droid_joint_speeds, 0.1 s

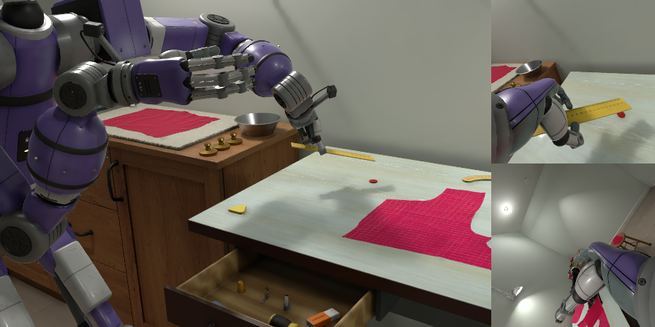R joints 47 -13 -22 133 2 -60 91, 516 55 407, 45 89 13, 90 -44 -4, 96, tips 15 -12 123, 21 106 124, 4 106 125, -13 107 122. L joints 38 86 -32 105 -134 94 -22, 365 580 90, 27 21 -94, 62 -79 0, 18, tips 17 -22 107, 17 -66 108, 6 -44 68, -10 -41 60. Torso joints 401. Camera 1034 -572 524, -59 74 -33, 79 61 -5

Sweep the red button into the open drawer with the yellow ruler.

[0.00, 0.00, 0.00, 0.00, -0.01, 0.00, 0.00, 0.00, 0.000, 0.000, 0.000, 0.000, 0.000, 0.000, 0.000, 0.000, 0.000, 0.000, 0.000, 0.000, -0.26, 0.28, -0.22, -0.32, -0.15, -1.12, -0.44, 0.84, 0.000, 0.000, 0.000, 0.000, 0.000, 0.000, 0.000, 0.000, 0.000, 0.000, 0.000, 0.000, 0.000]
